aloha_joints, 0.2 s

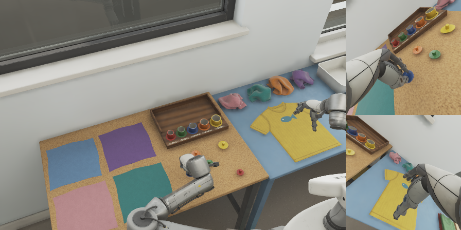R joints 42 71 -13 136 68 -100 58, 548 -330 208, 0 0 -100, 100 0 0, 104, tips 9 -10 133, 25 112 135, 7 113 135, -11 113 131. L joints 68 77 -77 135 45 -69 84, 582 251 66, 0 0 -100, -100 1 0, 0, tips 17 -41 133, 27 -64 135, 6 -52 133, -11 -46 61. Torso joints 568. Base. Camera -161 619 1338, 64 -25 -73, -38 -93 -2
[1.191, 1.346, -1.346, 2.357, 0.782, -1.205, 1.473, 0.00, 0.017, -0.041, 0.133, 0.027, -0.064, 0.135, 0.006, -0.052, 0.133, -0.011, -0.046, 0.061, 0.725, 1.240, -0.223, 2.366, 1.181, -1.739, 1.015, 1.00, 0.009, -0.010, 0.133, 0.025, 0.112, 0.135, 0.007, 0.113, 0.135, -0.011, 0.113, 0.131, 0.568, 0.000, 0.000, 0.000]

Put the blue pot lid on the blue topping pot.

[1.271, 1.281, -1.364, 2.270, 0.845, -1.209, 1.448, 0.00, 0.017, -0.054, 0.129, 0.024, -0.053, 0.131, 0.006, -0.051, 0.132, -0.011, -0.046, 0.061, 0.725, 1.239, -0.223, 2.365, 1.181, -1.739, 1.015, 1.00, 0.009, -0.010, 0.133, 0.025, 0.112, 0.135, 0.007, 0.113, 0.135, -0.011, 0.113, 0.131, 0.568, 0.000, 0.000, 0.000]
